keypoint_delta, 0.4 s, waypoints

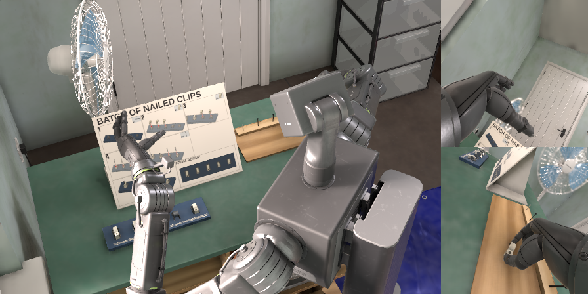R 185 1524 1531, -2 98 -20, -99 0 10, 14, tips 13 20 104, 12 57 105, 5 37 55, -8 34 49, -18 34 44. L -228 1024 1064, 25 5 97, 89 38 -25, 81, tips 13 10 103, 18 -89 104, 3 -89 105, -11 -90 102, -24 -88 86. Base. Camera 1550, -3 72 69, 100 4 0

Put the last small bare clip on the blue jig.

R499464498485499501514499499t501509498i501491497m500501498r500501499l500501499 L500500500500500500500500500 B500500500
